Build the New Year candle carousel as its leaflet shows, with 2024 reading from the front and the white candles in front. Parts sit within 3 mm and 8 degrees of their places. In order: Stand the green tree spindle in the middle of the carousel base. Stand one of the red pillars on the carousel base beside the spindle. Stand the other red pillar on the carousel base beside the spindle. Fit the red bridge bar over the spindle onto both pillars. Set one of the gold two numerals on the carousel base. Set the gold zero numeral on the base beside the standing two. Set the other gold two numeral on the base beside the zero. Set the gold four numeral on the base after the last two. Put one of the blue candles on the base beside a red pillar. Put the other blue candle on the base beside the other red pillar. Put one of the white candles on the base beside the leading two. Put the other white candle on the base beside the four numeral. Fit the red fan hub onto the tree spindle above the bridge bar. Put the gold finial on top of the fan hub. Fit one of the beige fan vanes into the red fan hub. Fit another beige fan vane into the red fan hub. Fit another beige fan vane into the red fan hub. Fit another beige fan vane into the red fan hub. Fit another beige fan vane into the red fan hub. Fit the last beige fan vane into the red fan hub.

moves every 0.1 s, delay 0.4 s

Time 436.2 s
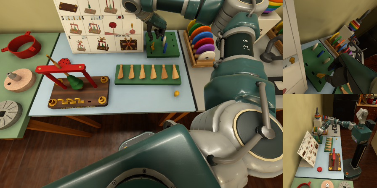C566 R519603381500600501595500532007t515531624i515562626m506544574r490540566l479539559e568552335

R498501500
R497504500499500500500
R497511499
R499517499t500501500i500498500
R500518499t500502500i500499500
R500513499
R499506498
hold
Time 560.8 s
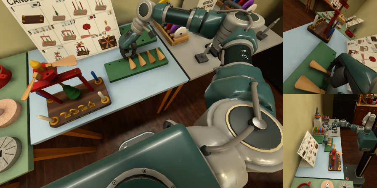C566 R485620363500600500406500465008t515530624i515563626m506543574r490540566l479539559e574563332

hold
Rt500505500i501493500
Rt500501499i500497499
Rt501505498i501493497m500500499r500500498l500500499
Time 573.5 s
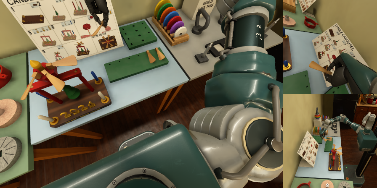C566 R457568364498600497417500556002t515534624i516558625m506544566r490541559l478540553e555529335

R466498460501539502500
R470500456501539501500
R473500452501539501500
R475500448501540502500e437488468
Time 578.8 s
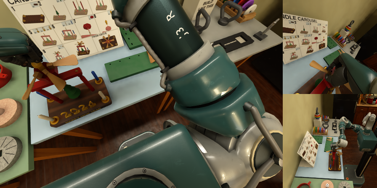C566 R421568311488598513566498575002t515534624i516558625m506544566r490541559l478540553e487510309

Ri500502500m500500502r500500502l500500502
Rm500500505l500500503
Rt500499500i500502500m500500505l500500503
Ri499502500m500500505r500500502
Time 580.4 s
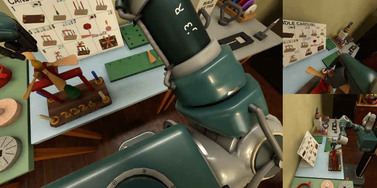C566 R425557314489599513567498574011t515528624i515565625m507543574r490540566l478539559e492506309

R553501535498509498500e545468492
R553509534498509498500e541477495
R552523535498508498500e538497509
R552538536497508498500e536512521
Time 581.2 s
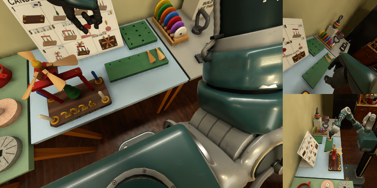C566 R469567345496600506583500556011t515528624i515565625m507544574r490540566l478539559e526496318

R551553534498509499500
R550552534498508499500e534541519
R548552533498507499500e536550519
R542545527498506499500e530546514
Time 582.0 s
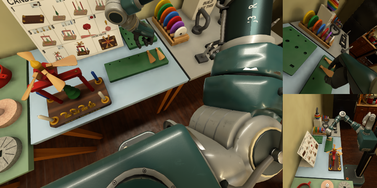C566 R508609370500600500593500538011t515528624i515565625m507544574r490540566l478539559e554526334

hold
hold
hold
hold
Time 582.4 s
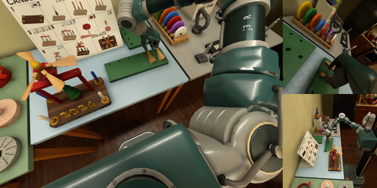C566 R513613373500600500593500536011t515528624i515565625m507544574r490540566l478539559e556530335

R499499498
R498498498
hold
R498499499
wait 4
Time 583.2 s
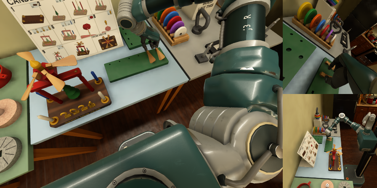C566 R512613373500600500593500536011t515528624i515565625m507544574r490540566l478539559e556530335

hold
R498500499500501500500
R496503500
R496510500501501500500
R498516499t500502500i500498500e498514504
R500517499t500503499i500497499
R500513499t500505499i500495499m500500497r500500497l501500498
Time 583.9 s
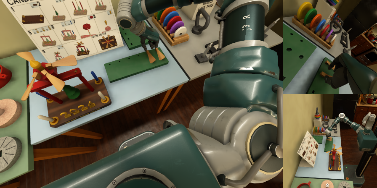C566 R511613374500600499594500535011t515528624i515565625m507544574r490540566l478539559e555530336

R499507498t500499500i500499500m500500501r499500500l501500500
Rt500503500i500497500m500500499r500500499l500500499
Ri500497499m500500498r500501498l500500498
R500499499t500504499r500500497
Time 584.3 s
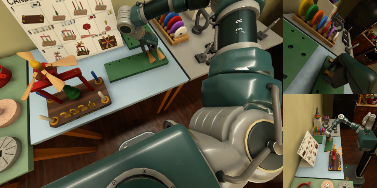C566 R511620374500600500594500534006t515531623i515562625m507543573r490540565l479539559e554535337

Ri500498500m500500497r500500497l501500497
Rt500502500i500498500m500500497r500500497l501501498
Rm500500497l500501498
Rt500502500i500497499m500500497r500501498
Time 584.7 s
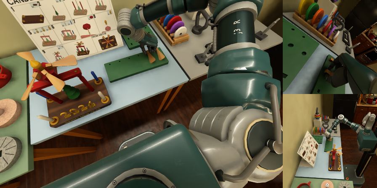C566 R511621374500600500594500535003t515533623i516559624m507544571r490541563l479539557e554535337

Rt500503499l500501499
hold
hold
R500491499
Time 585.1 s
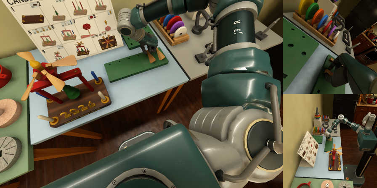C566 R511621374500600500594500535002t515534624i516558625m507544567r490541560l478540554e554535337

R499480499500499500500
R494464496500496500500
R488452490499490500500
R476445482499480499500e502469490
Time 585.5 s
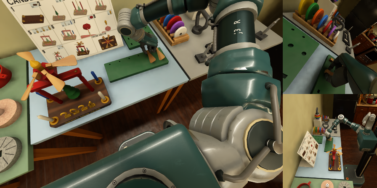C566 R511618374500600500594500535002t515534623i516558624m507544566r490541559l479541554e554535337

R466444475499470499500t501503500e497467489
R459444471500464499500e495467488
R457444469500462499500
R456445468500462498500i500496499
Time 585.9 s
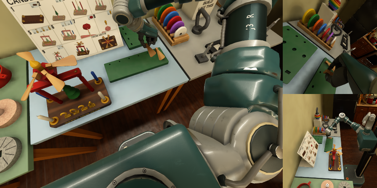C566 R506602370500600499588500548002t515534623i516558624m507544566r490541559l479541554e556526334

R455446468499461498500
R455449468499461499500t500504499e494477487
R456455468500461499500e494480488
R456469467500461499500e493489494
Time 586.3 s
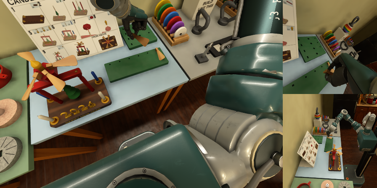C566 R489579358503600501551498586002t516534624i516558625m507544566r490541559l479541554e554513329

R456484467500461499500e491497500
R456495468500461499500e489503504
R456499468501461500500e487506506
R456501467501461500500e486508507
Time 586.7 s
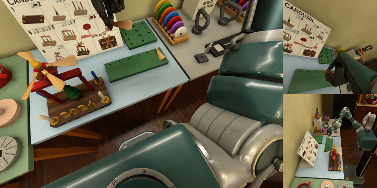C566 R471560346505600503498497600002t515534624i516558625m507544566r490541559l479541554e551505325

R456501467500461500500e484510508
R456502467500461500500e482512509
R457501468500462501500
R458502469501463501500
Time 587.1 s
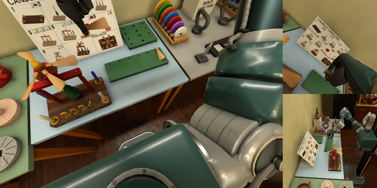C566 R450559331504600508439496579001t515534624i516558625m507544566r490541559l479541554e545506326

R461503472500465501500
R470509478500473501500
R481513486500483501500
R491511492500492501500e494508503
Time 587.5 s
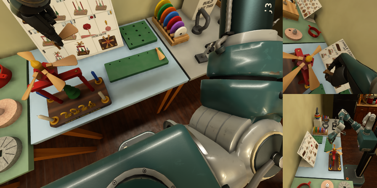C566 R433559318499599511407495537001t515534624i516558625m507544566r490541559l479541554e536510330

hold
hold
hold
hold
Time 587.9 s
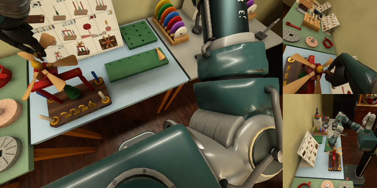C566 R426563314496599511401495516001t515534624i516558625m507544566r490541559l479541554e530516332

hold
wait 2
R500501499
hold
hold
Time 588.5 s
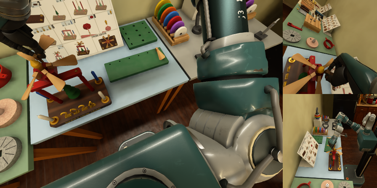C566 R426563314496599510401494516001t515534624i516558625m507544566r490541559l479541554e530516332

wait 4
R500502497502500498500
R501505496503501496500
R500506496503501496500
R500506497502500497500
R500505499
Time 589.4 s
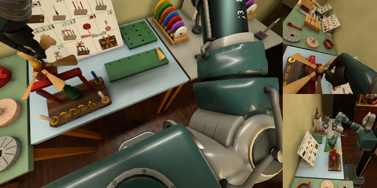C566 R426563314496599510401495516001t515534624i516558625m507544566r490541559l479541554e529516332

R500505499
hold
R499502498
hold
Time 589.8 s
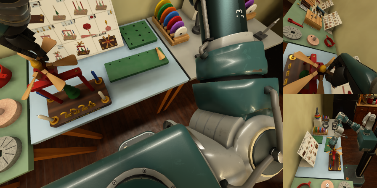C566 R427566313501599514401499516001t515534624i516558625m507544566r490541559l479541554e527515331

hold
hold
R500501499
R500503499
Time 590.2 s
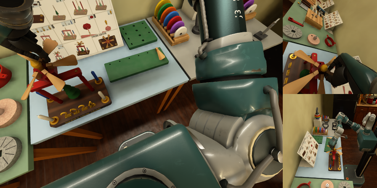C566 R426567313501599514401499516001t515534624i516558625m507544566r490541559l479541554e527515331

R499505499
R499505499
hold
R500501498
hold
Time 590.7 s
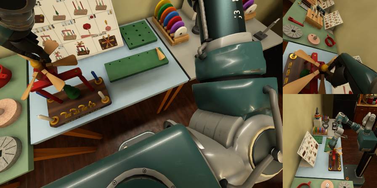C566 R426568313501599514401499516001t515534624i516558625m507544566r490541559l479541554e527516332

hold
hold
Rt500503499i500497499
Rt500501500i500499500
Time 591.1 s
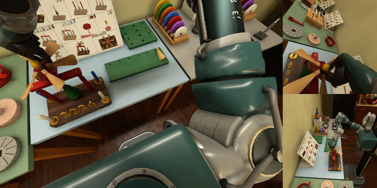C566 R426569313501599514401499516001t515534624i516558625m507544566r490541559l479541554e527516332

Rt500499500i500501500
Rt500498500i500501500
Ri500501500
Ri500501500
hold
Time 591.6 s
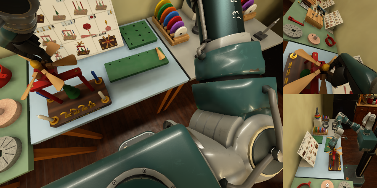C566 R426569313501599514401499516003t515534624i516559625m507544566r490541559l479541554e527516332

hold
hold
Rt500498500i499503500
hold
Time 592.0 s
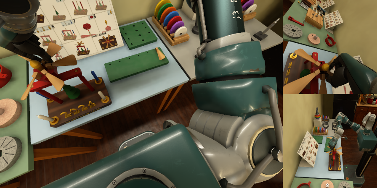C566 R426569313501599514401499516004t515532624i516560625m507544566r490541559l479541554e527516332

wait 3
R499492499
R500484499t500499500
R504481502i500501500m500500502r500500502l500500502
R510484506499498500500t500498500i500502500m500500505r500500503
R523489515499496500500r500500503e529504505
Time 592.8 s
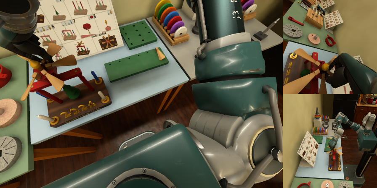C566 R426568313501599514401499516007t515531624i515563625m507544566r490541559l479541554e527516332

R535496523498494500500m499500505r500500503l500500502e542511507
R545499530498493500500m499500502
R549500533498492500500m500500502r500500502l500500502
R550499533498492500500m500500502r500500502
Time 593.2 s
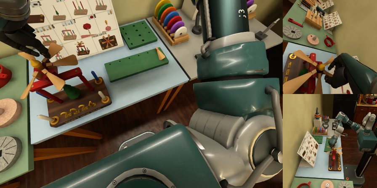C566 R431561317501599513401499514010t515529624i515564625m507543570r490541562l478541556e534516332

R549500533498492500500i500500501l500499501e550524497
R548499533498492499500r500499501e546520493
R549501533498492499500
R549510533498492499500l501499501
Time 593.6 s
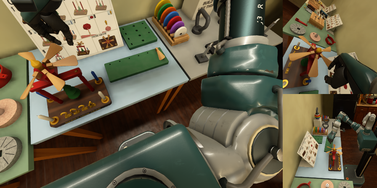C566 R448561328499599511400499504010t515529624i515565625m506543573r490541564l478541558e555525334

R549520534498492499500
R549534534498491499500e533527488
R549544534498491500500e530528487
R550551533498492499500e526526487
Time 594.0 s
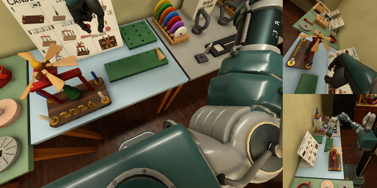C566 R471563344498600507400499492010t515529624i515565626m506543574r490540566l478540559e573534331

R550552533498492499500e521524488
R549551534499492499500e513520492
R548551534499492499500e508520496
R547550532499492499500e502517499
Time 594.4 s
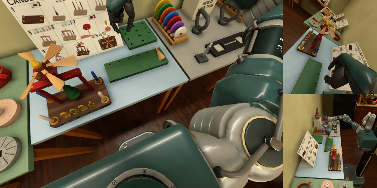C566 R492580358498600504402499480010t515529624i515565626m506543574r490540566l479539559e585546326

R543547529499493500500e499515500
R532537522500494500500e495511504
R520524513500496499500
R509511506
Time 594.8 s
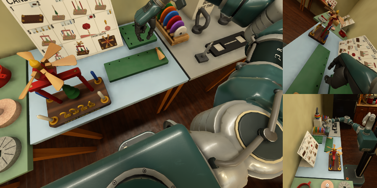C566 R513602372499600501405500470010t515529624i515565626m506543574r490540566l479539559e589553323

hold
hold
hold
hold
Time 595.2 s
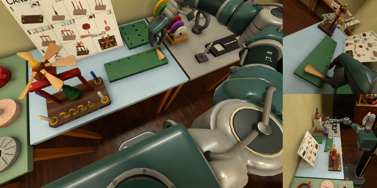C566 R523613379500600500407500464010t515529624i516565626m506543574r490540566l479539559e588556324

hold
hold
R499498498
hold
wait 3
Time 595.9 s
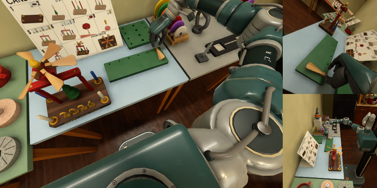C566 R523613379500600500407500464010t515529624i516565626m506543574r490540566l479539559e588556324

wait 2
R502500498
R504502497
R503510496
R501517497t500501501i500498500
R500518498t500502500i500495499
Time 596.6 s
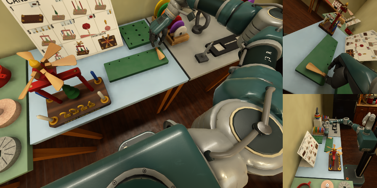C566 R523612379500600500407500464010t515529624i516565626m506543574r490540566l479539559e588556324

R500513499500501501500t501505499i501492498m500500497r500500498l500500498
R499507499t500501500i500498500m500501500r499500500l500500501
R500502499500500500500i499503500m500500501r500500501l500500501
R499499499r500500501
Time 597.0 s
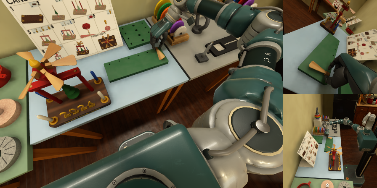C566 R524619379500600500407500464008t515530624i516562625m506543574r490540566l479539559e588558324

hold
Rt500502500i500498500
Rt500505500i500497501
Rt500505500i500497500
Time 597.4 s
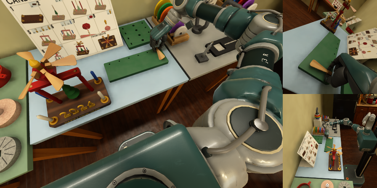C566 R524620379500600500407500464007t515530624i515562625m506543575r490540566l479539560e588559324

Rt500505500i501495500
Rt500505500i501494500
Rt500503499i500497499m500500499
Rt501506498i501495498m500500497r500500497l500500498
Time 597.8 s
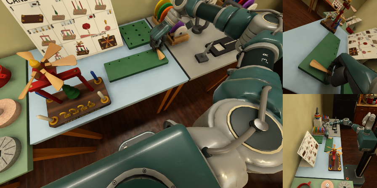C566 R524620379500600500407500464003t515534624i515560626m506543575r490540566l479539560e588559324

hold
Rt500508498i501492498m500500497r500500497l501500497
Rm500500497r500500497
Rm500500497r500500497l501501498
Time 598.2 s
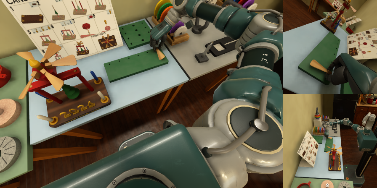C566 R524620379500600500407500464001t515535625i516558626m506543573r490540564l479539559e588559324

R500498498
R500492499t501508498i501493498m500500497r500501498l500501498
R499482498
R494467495500502500500
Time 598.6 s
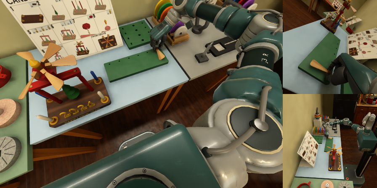C566 R524620379500600500407500464000t515535625i516558626m506544569r490540561l479540556e588559324

R488455490500505500500
R475448482500511499500e508482495
R463447473499516499500e506481495
R455447466498519499500e503481497
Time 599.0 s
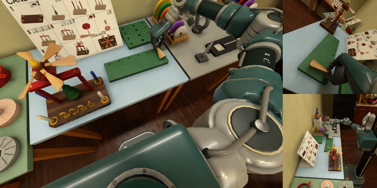C566 R523613378500600500406500465000t515536625i516558626m506544567r490541560l479540554e589557323

R451447464498521500500
R450447463499522500500
R449447463499522500500
R450447463498522500500
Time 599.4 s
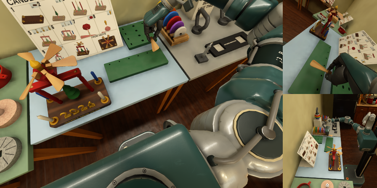C566 R507589367500600498401500488000t515536625i516558626m506544567r490541560l479540554e591550321

R449447463498522500500e475467512
R449447463498522500500e468461512
R449449463499522501500e462458510
R450456463499522501500e458457506
